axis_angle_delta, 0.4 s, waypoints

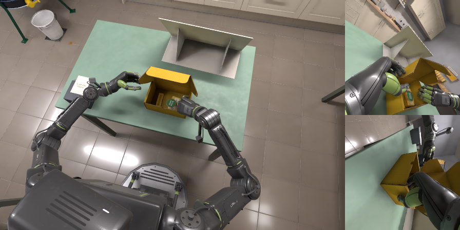R 513 -124 57, 59 0 -81, 0 100 0, 4, tips 14 36 124, 20 55 125, 4 55 125, -13 54 122, -28 52 109. L 542 109 139, 0 -99 -14, -100 0 3, 28, tips 15 -25 125, 22 -68 125, 4 -69 125, -13 -69 121, -27 -71 109. Base. Camera 165 -174 909, 32 12 -94, 24 -97 -4

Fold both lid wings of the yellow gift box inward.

right position: 0.0 0.0 0.0; rotation: 0.67 0.18 -0.72 0.2; gripper: 0.0; thumb: 0.0 2.3 -0.9; index: 0.0 -1.3 -0.5; middle: 0.0 -0.4 -0.3; ring: 0.1 -0.5 -0.2; little: 0.0 0.0 0.0
left position: -0.7 -0.6 0.0; rotation: -0.26 0.34 0.90 0.2; gripper: 2.7; thumb: 0.0 0.0 0.0; index: -0.1 0.0 0.1; middle: 0.0 0.1 0.0; little: 0.0 0.0 0.0
base: 0.0 0.0 0.0
